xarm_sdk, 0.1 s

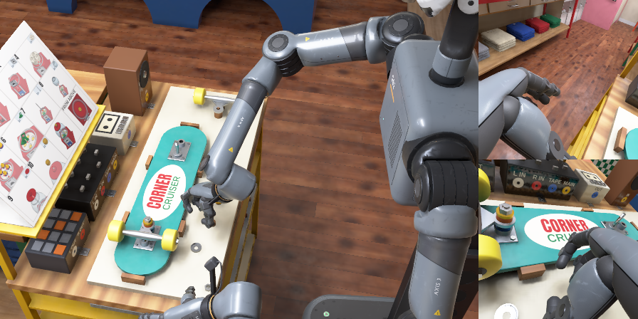R 563 -29 77, 14 16 -98, 65 -76 -4, 22, tips 17 20 109, 26 73 109, 6 44 75, -13 40 66. L 590 289 165, 38 -61 -69, -76 -63 14, 96, tips 17 13 122, 29 -106 123, 6 -107 125, -18 -107 121. Camera 410 936 1313, 3 -69 -72, -100 -6 1
right.set_servo_cartesian([562.7, -29.5, 77.2, -177.9, -12.0, 39.8])
right.set_gripper_position(197)
right.move_thumb(17.3, 19.5, 108.6)
right.move_index(26.4, 73.0, 109.1)
right.move_middle(5.6, 43.6, 75.2)
right.move_ring(-13.1, 40.1, 66.5)
left.set_servo_cartesian([589.7, 289.5, 165.2, 168.8, -45.1, -42.2])
left.set_gripper_position(850)
left.move_thumb(16.9, 12.6, 122.0)
left.move_index(29.1, -106.0, 123.5)
left.move_middle(5.6, -106.9, 124.6)
left.move_ring(-18.0, -107.0, 121.0)

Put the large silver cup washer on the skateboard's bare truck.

right.set_servo_cartesian([559.0, 2.7, 65.6, -177.3, -13.9, 33.6])
right.set_gripper_position(206)
right.move_thumb(17.5, 19.0, 107.7)
right.move_index(26.9, 73.7, 109.0)
right.move_middle(5.6, 43.3, 75.1)
right.move_ring(-13.5, 40.1, 66.6)
left.set_servo_cartesian([589.6, 289.0, 165.3, 168.8, -45.1, -42.2])
